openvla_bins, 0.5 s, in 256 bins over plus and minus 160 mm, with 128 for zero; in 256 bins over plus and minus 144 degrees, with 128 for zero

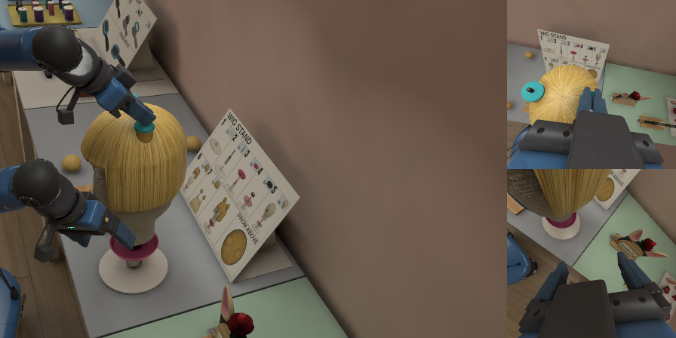R -289 139 1039, 29 52 80, 94 -1 -33, 94. L -212 -104 1036, 51 42 75, 45 61 -65, 7. Base. Camera 1826, 15 -79 -60

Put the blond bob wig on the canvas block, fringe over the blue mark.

128 128 128 128 128 128 254 121 167 158 128 128 128 0 128 128 128
